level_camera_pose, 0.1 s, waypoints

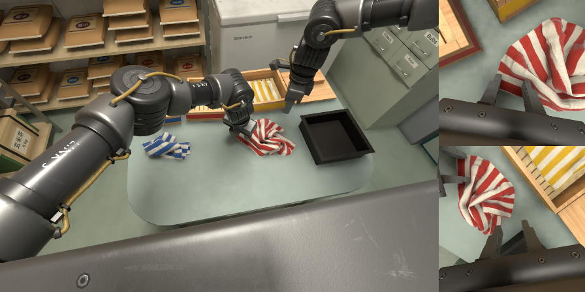R 237 542 466, 0 100 0, 34 0 94, 36. L 83 651 425, 15 97 22, 83 0 -55, 39. Camera 673, 0 87 49, 100 0 0
R559635367500600500534500594036 L521663356515597522583500445039

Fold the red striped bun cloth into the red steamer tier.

L521663356514597521583500444039
